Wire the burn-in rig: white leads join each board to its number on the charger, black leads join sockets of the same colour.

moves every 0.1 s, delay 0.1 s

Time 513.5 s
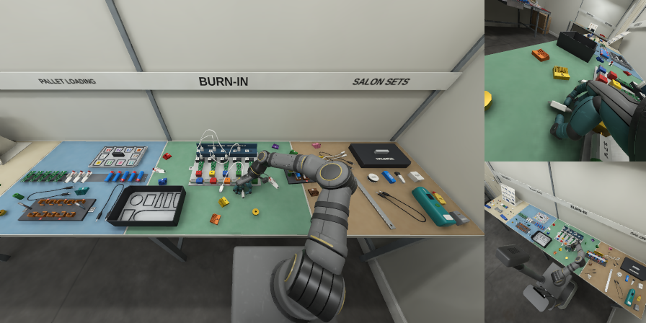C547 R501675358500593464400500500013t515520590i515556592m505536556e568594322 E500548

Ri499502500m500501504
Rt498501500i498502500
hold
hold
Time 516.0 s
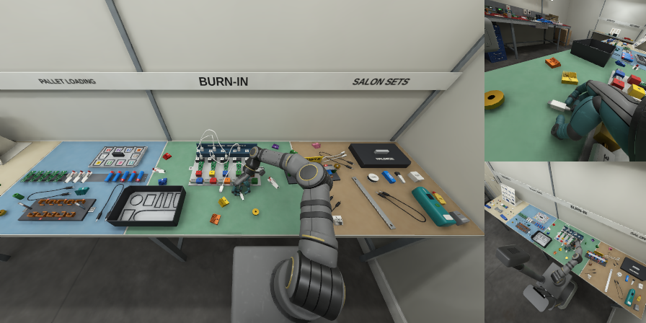C547 R501675356514586450403503478013t514521590i514557591m505537562e556602328 E500548

hold
R500500499501500500500
R500497499504500501500
R499493499508500503500
R499491498511500504500i499503501
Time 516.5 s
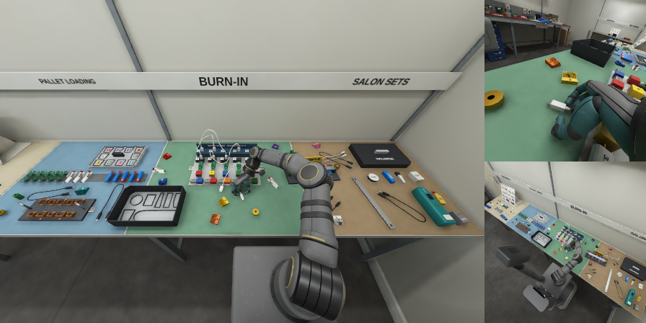C547 R501674356513586451402503478013t514521590i514558592m505537562e557601327 E500548

R500491497511500504500i500500499
R501496496508500503500i500498498
R502502496
R501506497
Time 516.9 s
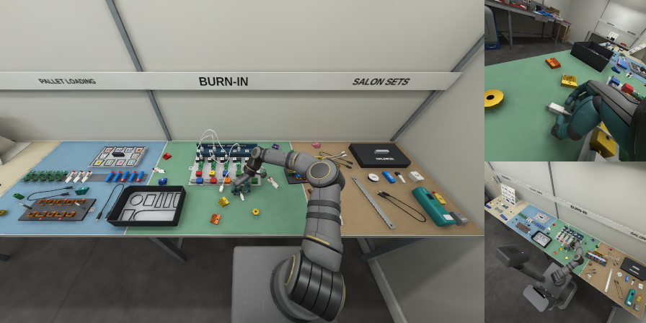C547 R500672356509592463402501478014t514521590i514559592m505537562e562595325 E500548

R501506499
R500504500
hold
R501500500
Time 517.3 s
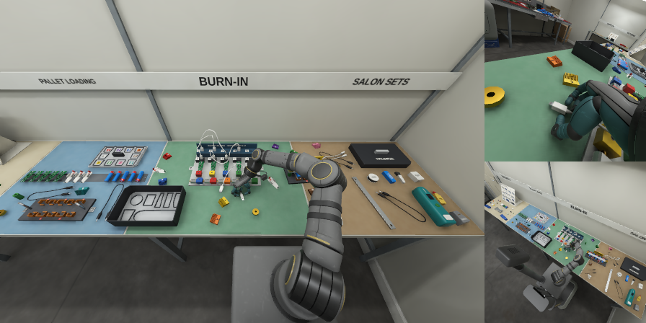C547 R500674355509593463402501478014t514521590i514558591m505537562e563596325 E500548

hold
hold
R500500499497500499500t500502500i500498500
R500501499495500498500t500504500i500495500
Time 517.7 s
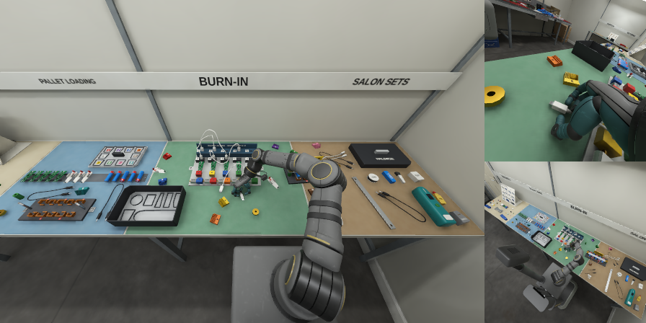C547 R501674355509593463402501478014t514521590i514558591m505537562e563596325 E500548

R500501499495500498500
Rt500503500i500495500
R500500500499500500500t500502500i500495500
Rt500502500i500495500
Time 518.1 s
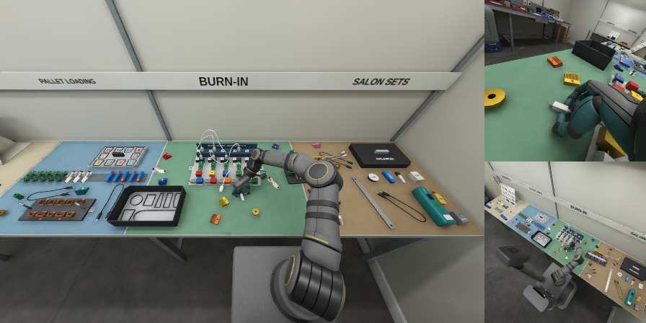C547 R501674354511590459402502478008t514524590i515553591m505537562e561597325 E500548

Rt500502500i500495500
Rt500503500i500495500
Rt501502499i501498499
R501497500t501507496i502493495m500500498
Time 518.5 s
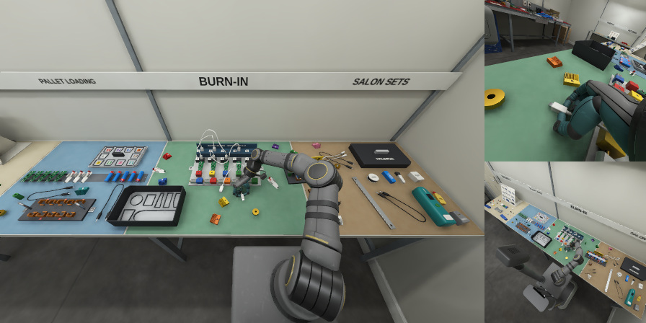C547 R500674354510590459402501478004t514526591i515549592m505537562e561597326 E500548

R501489499t502513492i503488491m500500497
R501478499501500500500t501513493i502488492
R500465499507501501500t502515493i503486492m500500497e512475488
R500455500513502502500i503486492
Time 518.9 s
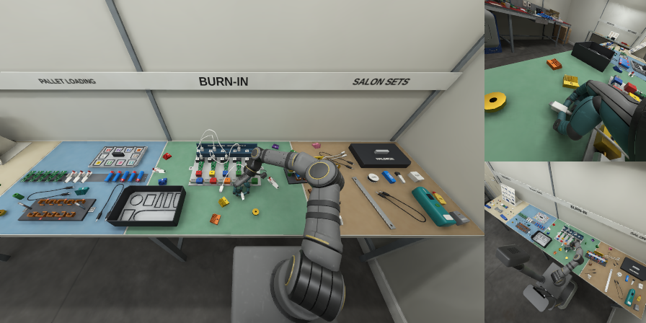C547 R501671354510591459402501478003t515527590i515548591m506537560e561595325 E500548

R501449502519504503500t501515492m500500497
R500449507521504503500
R499455517521504502500
R498463528521504502500i503486491m500500498
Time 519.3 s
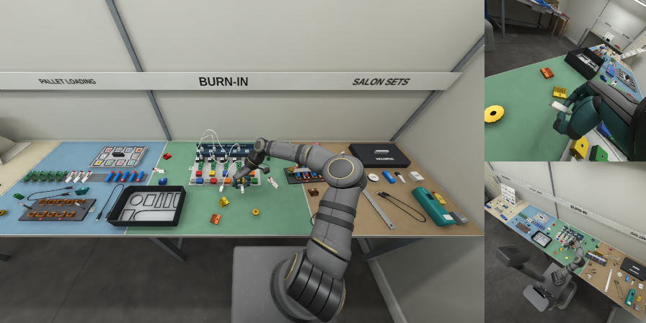C547 R500655356507597477402503482003t515527590i515548592m506537556e567581316 E500548

R498473539521504503500
R497481545522504503500
R497488548522504503500m500501498
R496492548522504503500
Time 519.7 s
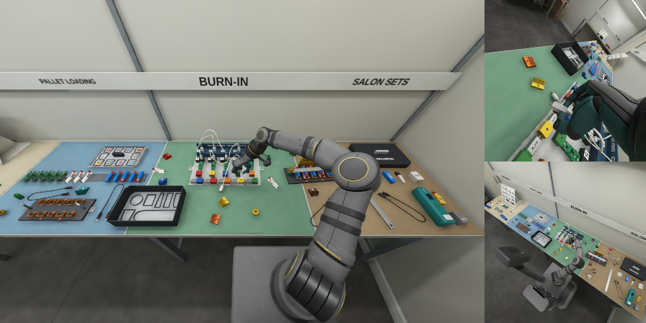C547 R499644369503600503401504488003t515527590i516548592m506537555e567575312 E500548

R497494549522505503500
R497495549522505503500
R497497549522504503500
R497501549522504502500
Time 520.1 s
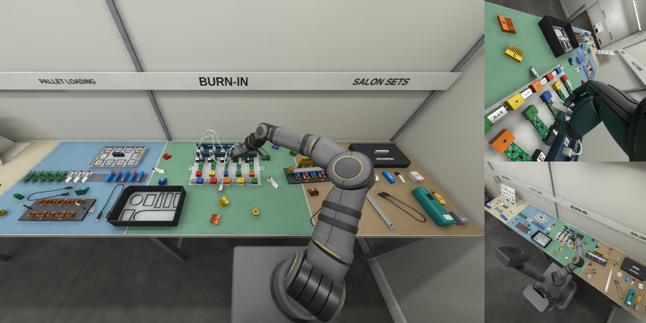C547 R498641387501596529400503494003t515527590i516548592m506538553e566577314 E500548

R496509549520504502500
R496518547518504502500
R497531540512503502500
R498539532
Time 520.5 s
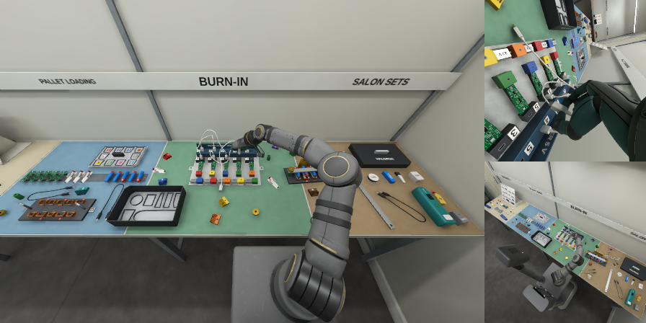C547 R496643405500586552400501499003t515527590i516548592m506538553e563582319 E500548

R499539521502500500500
R500533512
R500523504
R500515501
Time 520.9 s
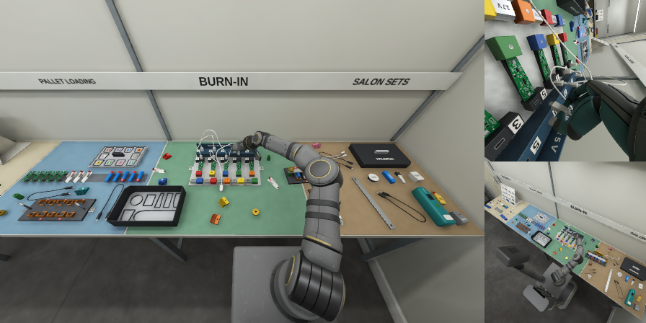C547 R496656414500583556400500500003t515527590i516548592m506538553e559594325 E500548

R500509500
hold
hold
hold
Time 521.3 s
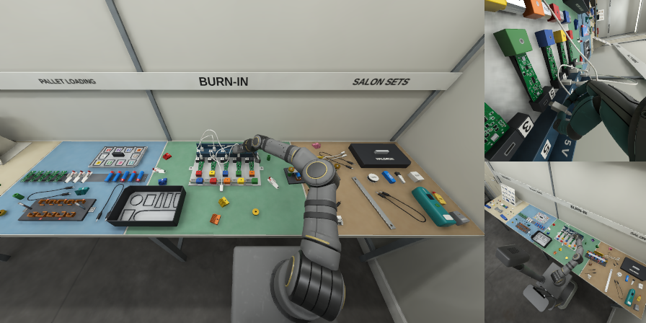C547 R496660415500583556400500500003t515527590i516548592m506538553e559597326 E500548

hold
R501500497507499499500t501519488i504482487
R501500495514499499500t501520488
R501500494519498498500t501521487i504480486
R500499494521498499500t502521487
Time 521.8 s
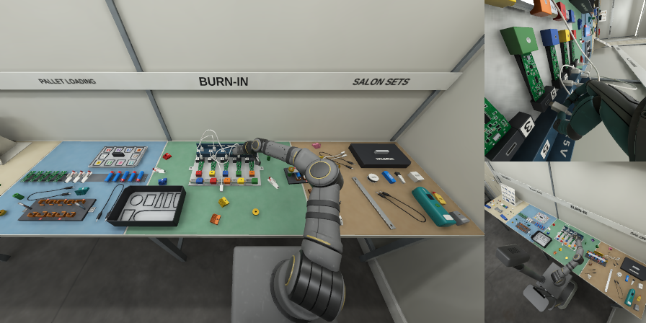C547 R496660414501576565400501499003t515527591i515548592m506538553e561595325 E500548

R500500493521497498500
R500500493520497498500
R501501495513498499500
R500502498
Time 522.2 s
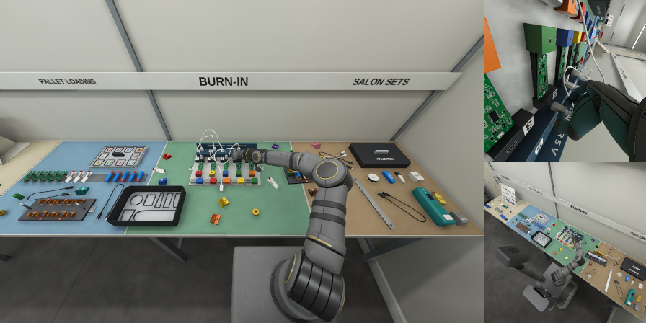C547 R496660412500558581400504497003t515527591i516547592m506538553e565593323 E500548

hold
hold
hold
R501500500500500500500
R501500499501499500500t503527479i506476478
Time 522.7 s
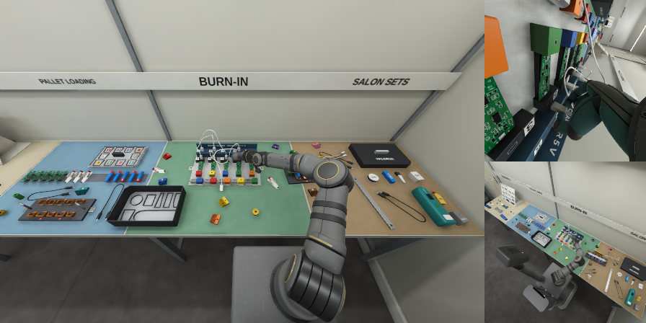C547 R496660412499556583400504496003t515527591i516547592m506538553e565593323 E500548

R501499499501498499500t504528477i506475476
Rt504530476i507474475
R500501499501500500500
R500503499501502502500
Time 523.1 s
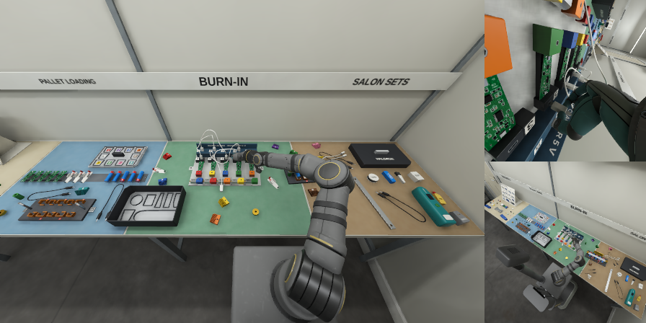C547 R496660412498555584400505495002t515528591i515548592m506538553e566594322 E500548

R500504499500504502500
R500505500500505503500
R501505499500505503500
R501507499500505503500
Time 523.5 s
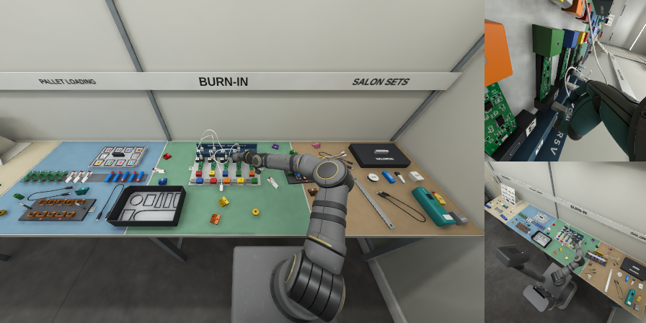C547 R496661412500554584400503499002t515528591i515548592m506538553e565592323 E500548

R501507499499505502500
R501508500499505502500
R500508499t506528477i507472473
R500508499
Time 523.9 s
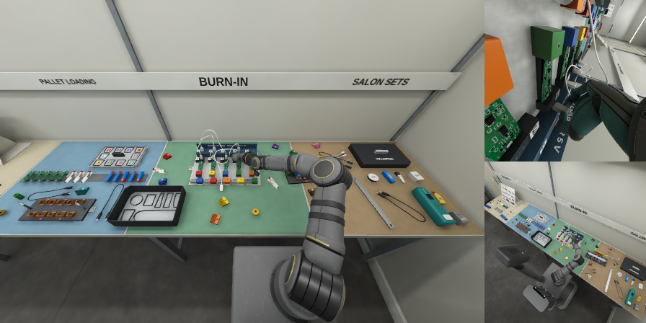C547 R496662412504554584400499505002t512529591i515549593m506538553e562590323 E500548

hold
Rt509525481i508471472
Rt511523484
hold
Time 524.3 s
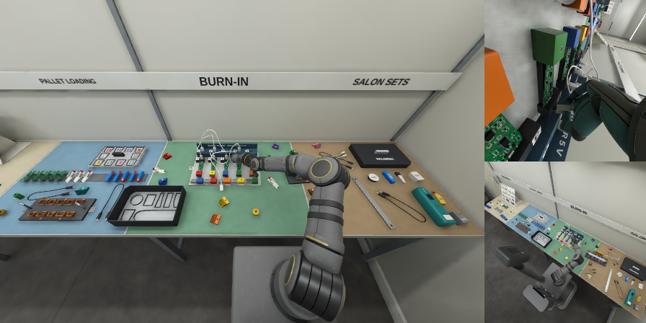C547 R496663412504554584400499506000t507533587i516549592m506538553e562591323 E500548

hold
hold
hold
hold
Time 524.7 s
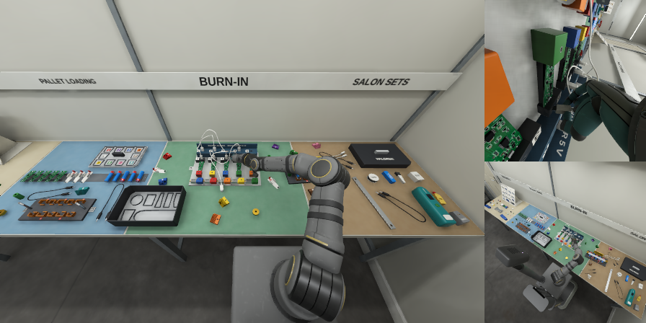C547 R496663412504554584400499506000t507533587i515549592m506538553e562591324 E500548

R503501500
R503500500t512520488i506474478
R502498500t512517491i506477481m500500499
R502497500t511513494i504480486
R502497499t511511495i504482488
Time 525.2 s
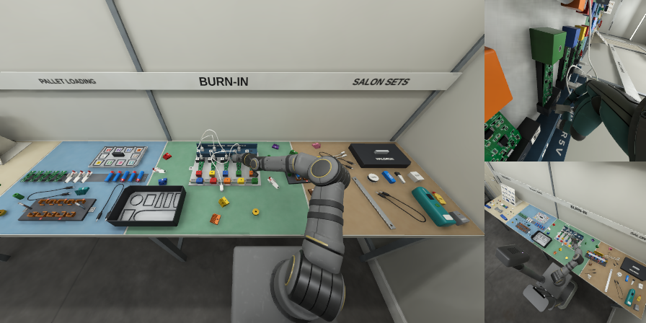C547 R496662412504554584400499506000t509532588i516548592m506538553e561590323 E500548

R501497499t509511495i503484489
R500497499t508512495i503486490
Rt507512495i503487491
Rt506511495
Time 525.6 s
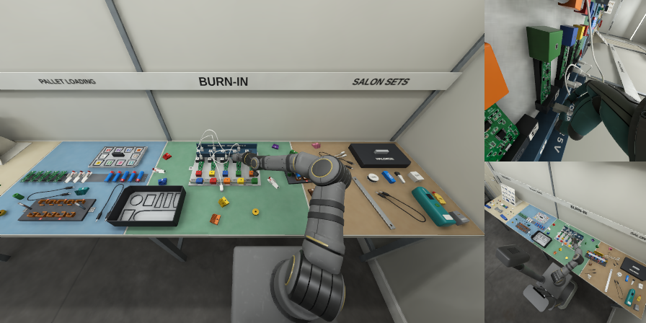C547 R496661412505554584400499506002t513528590i516547592m506538552e561589323 E500548

Rt505511495i502488492
Rm500500501
Rt503511496
Ri501487492
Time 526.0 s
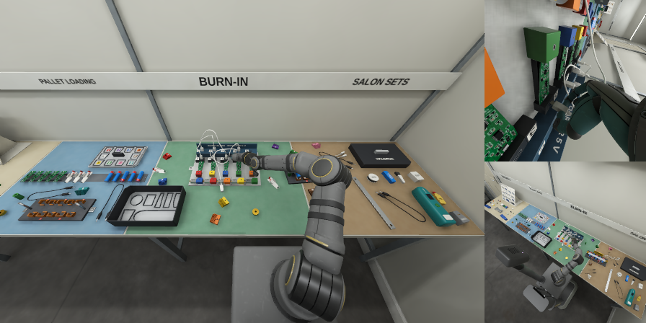C547 R496661412504555584400499506003t516527591i517548592m506538552e561589323 E500548

hold
Ri501488492
Rt503511496i502489493
hold
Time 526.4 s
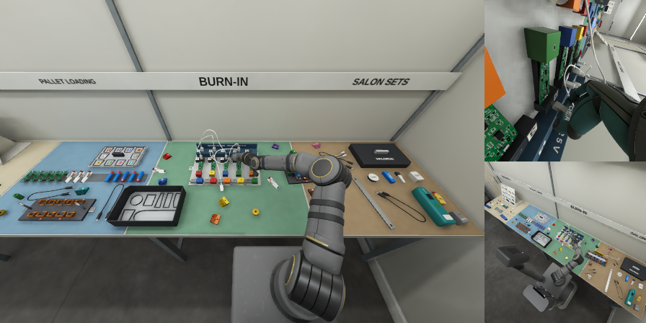C547 R496661412505555584400499506003t516527591i515547592m506538553e561589323 E500548

hold
R501499502500496499500t503513494i503488492
R502497504500493499500t502515493i503486490
R503497504500494499500
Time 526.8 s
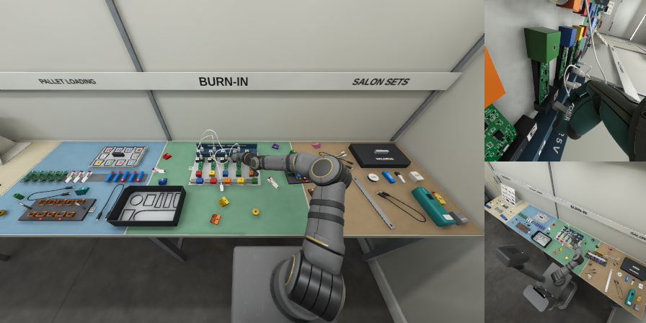C547 R496661412504555584400499505003t516527591i515547592m506538553e562589323 E500548

Rt502515493i503485490
hold
hold
hold
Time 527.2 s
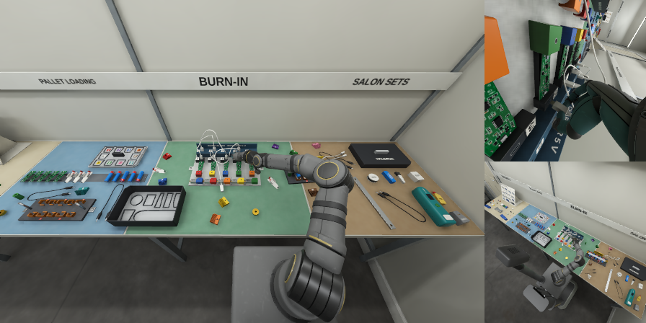C547 R496660413500555584400500500003t516527591i516547592m506538553e566593323 E500548

R500499499502495495500
R500499499504491491500
R500500499504493492500
R501502499502498496500
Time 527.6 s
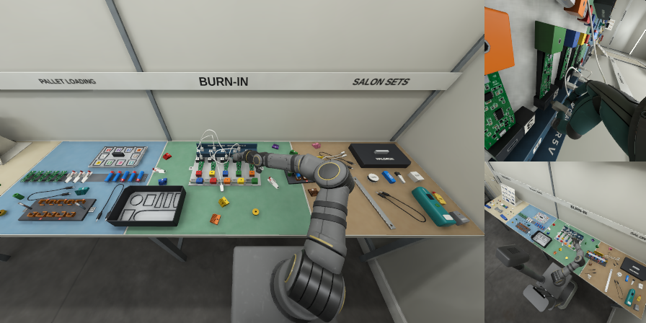C547 R496660412498552585400507493003t516527591i516547592m506538553e566594323 E500548

R500503499500503500500
R501503500500505502500
R501503500500506503500
R501504500500506503500
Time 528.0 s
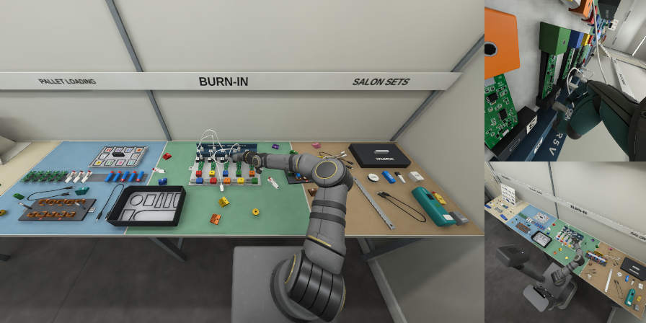C547 R496661412501551586400507496002t516527591i516547592m506538553e564592323 E500548

hold
R501503499
hold
hold
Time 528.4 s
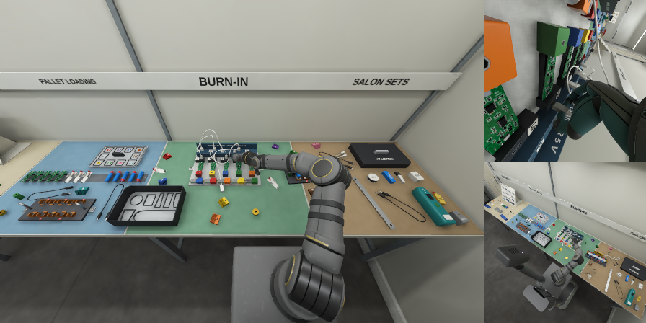C547 R496661412503551586400505501002t515527591i516547592m506538553e562590323 E500548

hold
hold
hold
hold
R501503500500501503500t503517492i504483487
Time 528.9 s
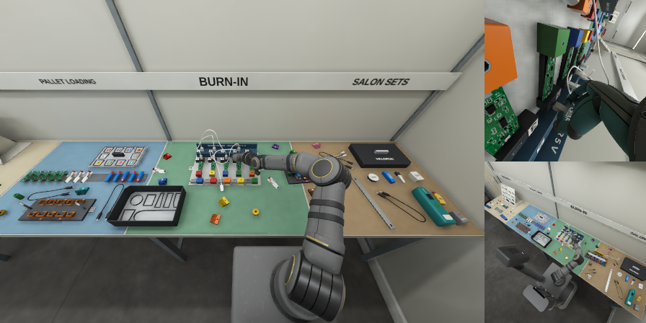C547 R496661412503551586400505501002t515527591i516547592m506538553e562590323 E500548

R501504500500502506500t504521488i505480483
R501504499500502507500t504522488
R501504499499502506500
R500505499499501504500i505479483
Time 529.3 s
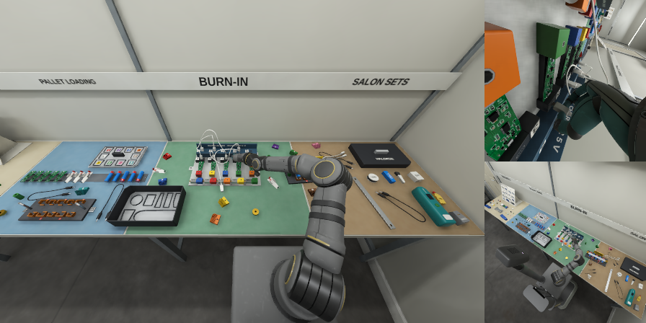C547 R496662412502551586400499503002t515528591i515547592m506538553e563592323 E500548

R500506499
R500506499500500501500
hold
hold
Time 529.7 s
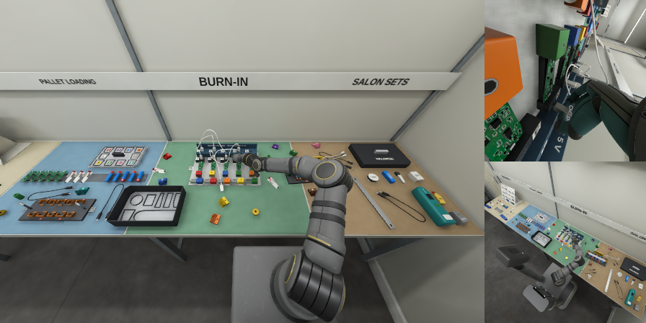C547 R496662412501551586400496504002t514528591i515547592m506538553e565593323 E500548

hold
hold
hold
hold
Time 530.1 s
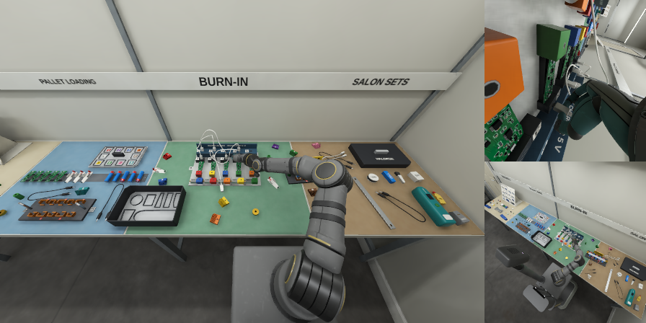C547 R496662412501551586400496504002t514528591i515547592m506538553e565594323 E500548

hold
hold
R500506499497501500500t506524485i506478480
R500506499495501500500t506525484i506477480
R500508499494501500500
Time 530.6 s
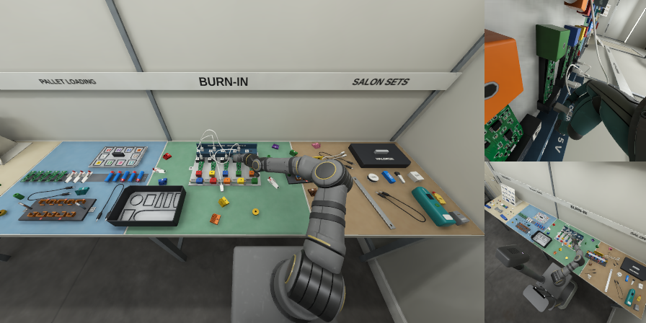C547 R496662412501552585400496504002t513528591i515547592m506538553e565593323 E500548

R500509498494501500500
R501509499
R502509498
R502508499t509522487
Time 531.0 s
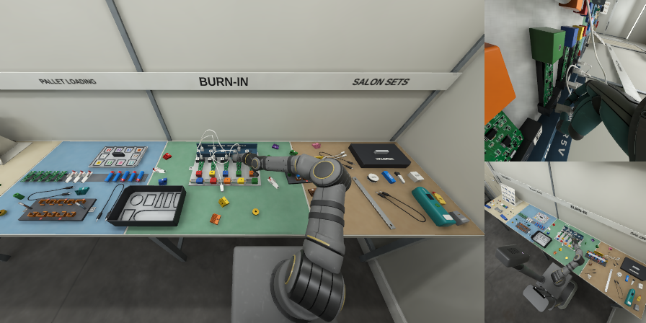C547 R496663412502556582400496505001t511530590i515548592m506538553e563593324 E500548

hold
Rt507523485i506477481
hold
hold
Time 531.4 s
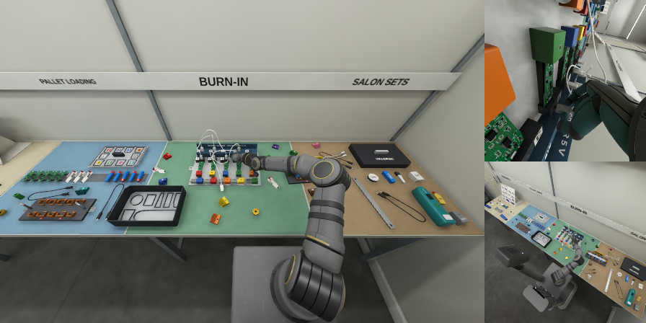C547 R496663412502557582400496506000t510530589i515548592m506538553e563593324 E500548

hold
hold
R504507499498500501500
R505507499497500502500t509521487
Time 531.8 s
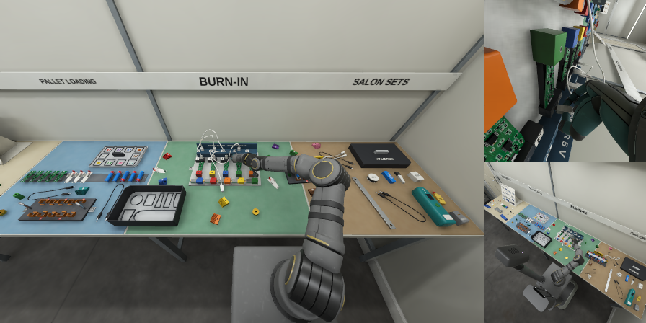C547 R495664412502557582400496506000t509531589i515548592m506538553e563593324 E500548

R505508499496500503500
R506508499496500503500
R506509499
hold
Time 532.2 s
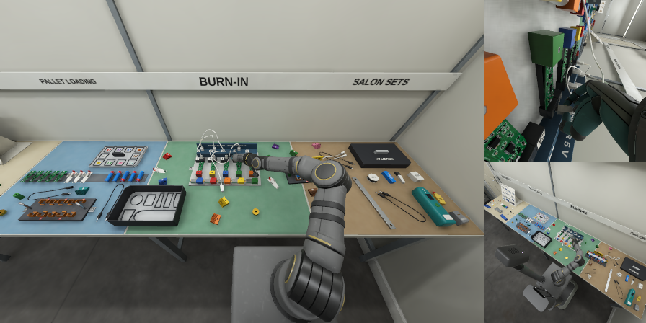C547 R496664412500560580400492506000t508531588i515548593m506538553e565595324 E500548

hold
hold
R504509499498505501500
R504509499497511502500t510519489i505477482
